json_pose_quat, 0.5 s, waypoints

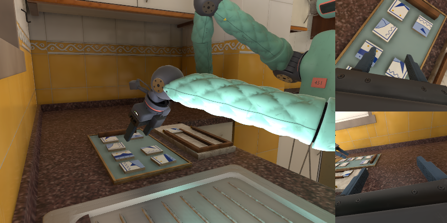R 586 -507 1040, 99 12 -1, 12 -99 7, 110. L 922 -102 980, 23 -57 -79, -92 -39 1, 66. Camera 1121 553 1189, -41 -89 -20, -91 42 0
{"right": {"position": [0.586, -0.507, 1.040], "rotation": [0.016, -0.708, -0.068, -0.703], "gripper": 0.110}, "left": {"position": [0.922, -0.102, 0.980], "rotation": [0.182, 0.791, -0.520, 0.267], "gripper": 0.066}}

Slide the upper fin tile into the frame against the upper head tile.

{"right": {"rotation": [0.016, -0.708, -0.069, -0.703]}, "left": {"position": [0.972, -0.068, 0.960], "rotation": [0.264, 0.674, -0.629, 0.283]}}
